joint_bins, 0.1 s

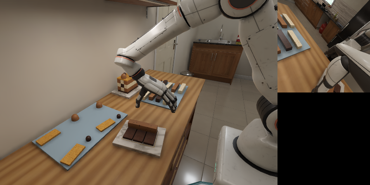R joints -4 27 98 -51 110 126, 504 -51 106, -1 -3 -100, -89 -45 2, 136, tips 21 -23 171, 30 154 175, 6 157 173, -18 158 168, -40 155 141. Torso joints 537. Base. Camera 261 506 509, 46 -75 -47, -85 -52 -1

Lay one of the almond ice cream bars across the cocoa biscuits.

135 125 134 123 117 119 255 128 128 128 128 128 128 128 128 128 128 128 128 128 128 128 128 128 128 128
